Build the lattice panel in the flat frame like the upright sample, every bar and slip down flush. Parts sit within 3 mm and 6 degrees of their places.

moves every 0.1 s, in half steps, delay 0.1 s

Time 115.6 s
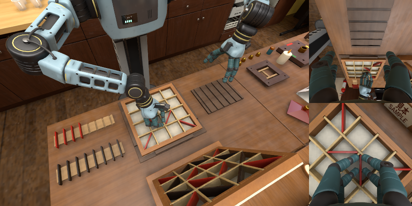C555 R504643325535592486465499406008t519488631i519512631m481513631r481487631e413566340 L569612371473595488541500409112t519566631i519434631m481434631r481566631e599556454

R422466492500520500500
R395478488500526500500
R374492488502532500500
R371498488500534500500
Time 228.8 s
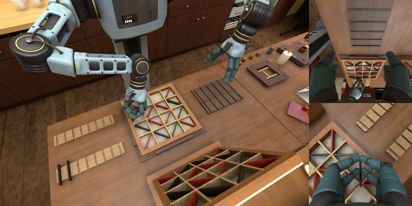C555 R478638330484589457406500535000t519493628i519504627m481508631r481492631e415566340 L569612371473595488541500409112t519566631i519434631m481434631r481566631e599556454

Rt500504499i500494498m500486494r500513494
Rt500516492i500477487m500472483r500528483
Rt500525484i500466474m500461469r500539470
Rt500519488i500473480m500465474r500536474
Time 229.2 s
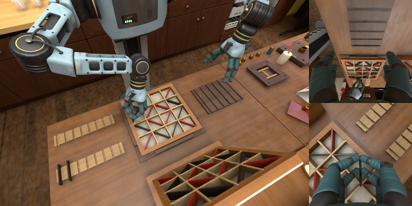C555 R478638330484589457406500535000t519492629i519506628m481508631r481491631e415566340 L569612371473595488541500409112t519566631i519434631m481434631r481566631e599556454

Rt500513492i500482487m500472482r500528482
Rt500506497i500490494m500480489r500520489
Rt500499500i500500499m500489495r500511495
Rt500495502i500506502m500496498r500504498
Ri500506502
Rt500499501i500503501m500493497r500507497
Rt500512495i500484492m500477488r500523488
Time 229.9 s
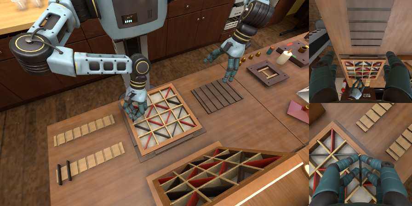C555 R478638330484589457406500535003t519489630i519508628m481509631r481491631e415566340 L569612371473595488541500409112t519566631i519434631m481434631r481566631e599556454

Rt500522487i500470479m500465475r500535475
Rt500523485i500469476m500461470r500539470
Rt500517489i500476482m500466475r500534475
Rt500511494i500484489m500473483r500527483
Rt500505497i500492495m500481490r500519490
Rt500498501i500502501m500490496r500510496
Rt500495502i500507503m500496498r500504498
Rt500495502
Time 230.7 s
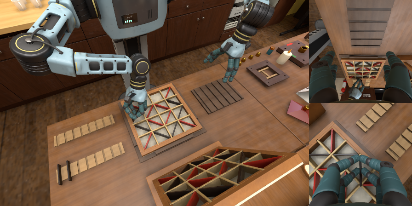C555 R478638330484589457406500535000t519492628i519505626m481509631r481491631e415566340 L569612371473595488541500409112t519566631i519434631m481434631r481566631e599556454

Rt500500499i500500499m500490496r500510496
Rt500513493i500481489m500474485r500526485
R498500500t500524485i500468476m500463472r500537472
R498504500t500521488i500472479m500462472r500537472
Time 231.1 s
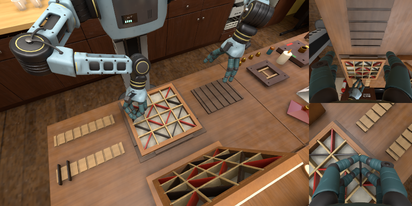C555 R478638330484589457406500535000t519493627i519504626m481508631r481492631e415566340 L569612371473595488541500409112t519566631i519434631m481434631r481566631e599556454

R500508500t500514493i500481487m500469480r500530480
R500512500t500507497i500489494m500477487r500522488
R498514502t500501500i500498499m500486493r500513493
R498514502t500495503i500507504m500496499r500504499
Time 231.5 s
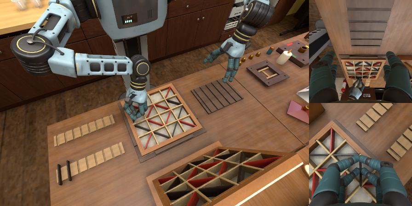C555 R478639330484589457406500535000t519493627i519503625m481508631r481492631e416567340 L569612371473595488541500409112t519566631i519434631m481434631r481566631e599556454

R499510506i500507503m500496498
R501506508t500496502m500495498r500505498
R501506506502500500500t500509495i500488493m500480489r500520489
R498508502504500499500t500521488i500472481m500467477r500533477
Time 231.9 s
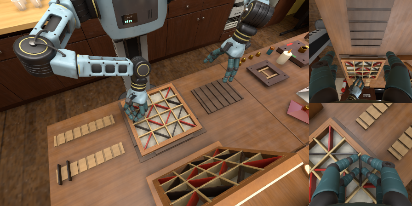C555 R478641331484589457406500535005t519488630i519509628m481509631r481491631e416568340 L569612371473595488541500409112t519566631i519434631m481434631r481566631e599556454

R498512500506500497500t500525484i500467474m500461469r500539469
R496512499506500497500t500517491i500477484m500467477r500533477
R496512499508500497500t500510495i500485492m500474485r500526485
R498512498508500497500t500504499i500494498m500483492r500517492
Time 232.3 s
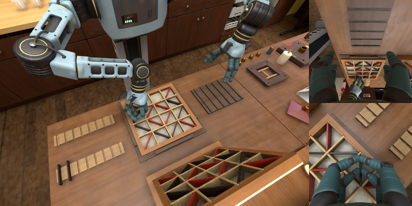C555 R478643331485590459406500535000t519494627i519503625m481508630r481492630e416569340 L569612371473595488541500409112t519566631i519434631m481434631r481566631e599556454

R498514498508500497500t500497502i500503502m500492497r500508497
R498512498506500497500t500495502i500507503m500496498r500504498
Rm500495498r500505498
Rt500501500i500500501m500491497r500509497
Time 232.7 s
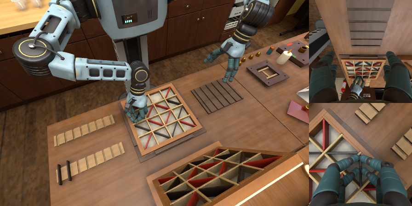C555 R478645331486592463406500535000t519490629i519506627m481509631r481491631e414570340 L569612371473595488541500409112t519566631i519434631m481434631r481566631e599556454

Rt500514494i500481490m500476487r500524487
Rt500524486i500468477m500464473r500536474
Rt500521486i500470477m500462471r500537471
Rt500514492i500479486m500469480r500530480
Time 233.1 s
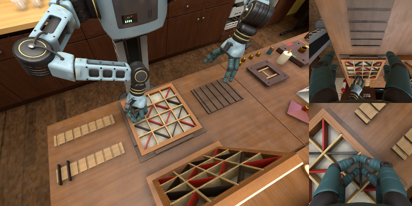C555 R478646330486592464406500535000t519494628i519504626m481508631r481492631e414570341 L569612371473595488541500409112t519566631i519434631m481434631r481566631e599556453

Rt500508496i500488492m500478487r500522487
Rt500501499i500497498m500486493r500513493
Rt500499500i500499499m500489495r500511495
Rt500494501i500506501m500495497r500505497
R498492502t500489503i500514504m500504500r500497500
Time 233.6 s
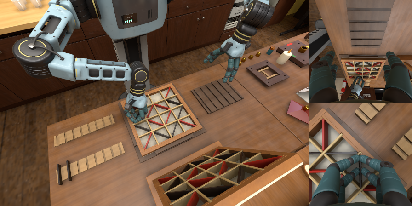C555 R478646330486592464406500535000t519492628i519505627m481508631r481491631e414570341 L569612371473595488541500409112t519566631i519434631m481434631r481566631e599556453

R498480502t500488503i500516504m500507500r500493500
R493464495500498500500t500492502i500511503m500507500r500493500
R479454485500494500500t500498501
R460456466500486500500i500500501m500502500r500498500
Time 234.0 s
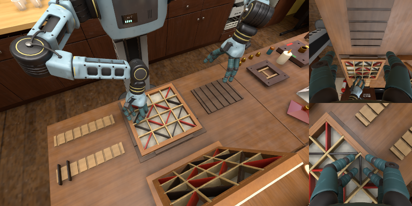C555 R478642330487592463406500534023t519480631i519519630m481515631r481485631e413569341 L569612371473595488541500409112t519566631i519434631m481434631r481566631e599556454

R436468443500476500500t500502500
R419484426500470500500i500498500
R408494417500468500500t500502500i500498500
R406498416500466500500e405486541
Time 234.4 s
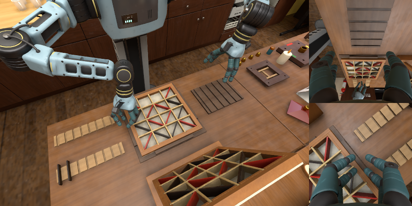C555 R468637320492592462402500521021t519482631i519518631m481516631r481484631e401565343 L569612371473595488541500409112t519566631i519434631m481434631r481566631e599556454

R406498416498466500500
R408498415498466500500t500501500i500499500
R408498415498466500500
R406500416500466500500t500501500i500499500
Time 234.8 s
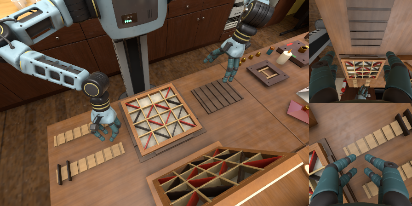C555 R454637307499592461400500504018t519483631i519517631m481516631r481484631e385563351 L569612371473595488541500409112t519566631i519434631m481434631r481566631e599556454

R406500416498466500500i500499500
R406498416498466500500t500501500
R408498415498464500500
R408500415498464500500
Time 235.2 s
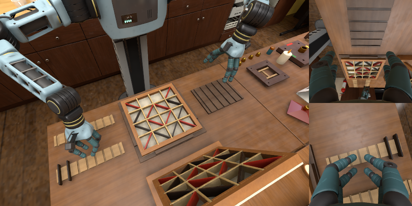C555 R436637290507592462402500481016t519484631i519516631m481516631r481484631e376564358 L569612371473595488541500409112t519566631i519434631m481434631r481566631e599556453

R408504415498466500500
R419512426498470500500
R441522447498478500500
R465526469498486500500
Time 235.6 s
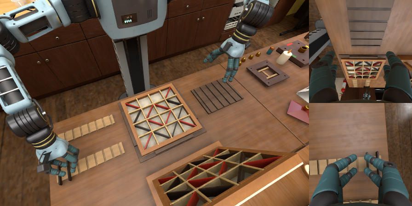C555 R421639276515592465407501463015t519484631i519516631m481516631r481484631e375565359 L569612371473595488542500409112t519566631i519434631m481434631r481566631e599556453

R484520488
R495508497
hold
hold
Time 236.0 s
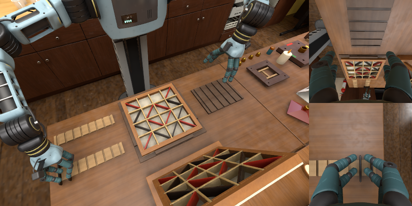C555 R418642273516592465409500459015t519484631i519516631m481516631r481484631e377566358 L569612371473595488541500409112t519566631i519434631m481434631r481566631e599556453

hold
hold
R503498504
hold
R503498504
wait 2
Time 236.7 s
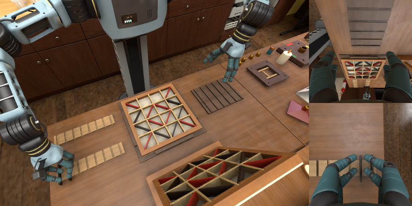C555 R418642274516592465409500459015t519484631i519516631m481516631r481484631e377566358 L569612371473595488541500409112t519566631i519434631m481434631r481566631e599556453

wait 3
R501510504
R501524504
R498530502
R498524502e509500493
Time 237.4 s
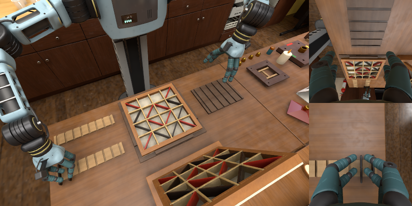C555 R419645274516592465409500459015t519484631i519516631m481516631r481484631e377566358 L569612371473595488541500409112t519566631i519434631m481434631r481566631e599556453

R498514502
R500504502
hold
hold
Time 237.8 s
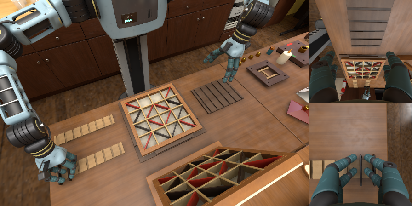C555 R418647274516592465409500459015t519484631i519516631m481516631r481484631e378566357 L569612371473595488541500409112t519566631i519434631m481434631r481566631e599556453

Rt500505499i500496500m500496500r500504500
Rt500505499
Rt500505500i500496500m500496500r500504500
Rt500504500i500496500m500496500r500504500
Rt500504500i500496500m500496500r500504500
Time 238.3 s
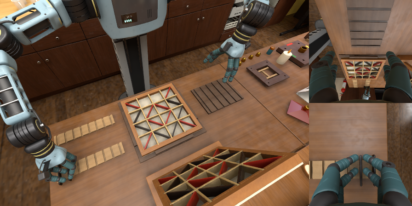C555 R418647274516592465409500459008t519488631i519513631m481513631r481487631e378566357 L569612371473595488541500409112t519566631i519434631m481434631r481566631e599556453

Rt500504500i500496500m500496500r500504500
Rt500504500i500496500m500496500r500504500
Rt500503500i500496500m500501500r500499500
R500496502t500501500i500497500m500499500r500501500
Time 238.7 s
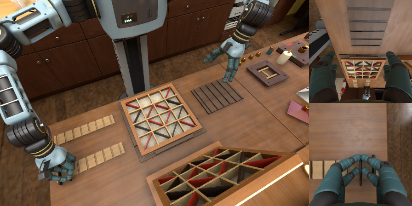C555 R418647274516592465409500459000t519494631i519509631m481510631r481490631e378566357 L569612371473595488541500409112t519566631i519434631m481434631r481566631e599556453

R500482502t500506497i500490495m500488495r500512495
R503464504500498500500t500502499i500496498m500494498r500506498
R510444513500496500500t500502499
R522436525500494500500m500495498
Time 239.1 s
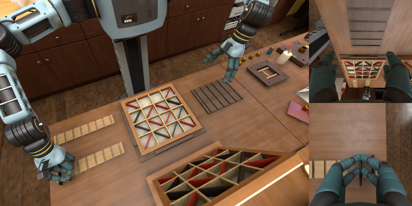C555 R419645274516592465409500459000t519495631i519507631m481509631r481491631e377566357 L569612371473595488541500409112t519566631i519434631m481434631r481566631e599556453

R546446549498488500500r500505498
R570466572498482500500
R587484589498476500500
R592494597498476498500
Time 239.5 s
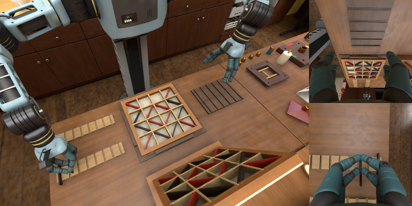C555 R425636280518592465412500453000t519494631i519507631m481509631r481491631e374564361 L569612371473595488541500409112t519566631i519434631m481434631r481566631e599556453

R595498598500474498500
R595500598500474498500
R595500598500474498500
R597500598499474496500e512498484
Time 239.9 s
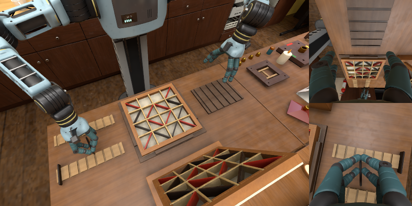C555 R441635296523591466419499441000t519494631i519507631m481509631r481491631e372564363 L569612371473595488541500409112t519566631i519434631m481434631r481566631e599556453

R597500598499474496500e521498478
R595500598499474496500e528496471
R595500598500474498500
R595500598500474498500
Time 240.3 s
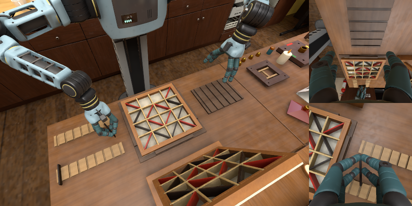C555 R458635313529591469429499430000t519494631i519507631m481509631r481491631e374564360 L569612371473595488541500409112t519566631i519434631m481434631r481566631e599556453

R594500596500476498500
R594500596500476498500
R592500597499474496500
R592498597499474496500i500497498e578502453
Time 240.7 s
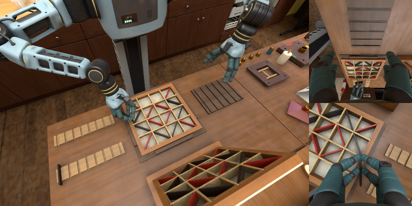C555 R474635329534590473440499420000t519494631i519507631m481509631r481491631e382564353 L569612371473595488541500409112t519566631i519434631m481434631r481566631e599556453

R592500597499474496500e586502454
R594500596499474496500e600502456
R594500596499474496500
R590502593499476496500
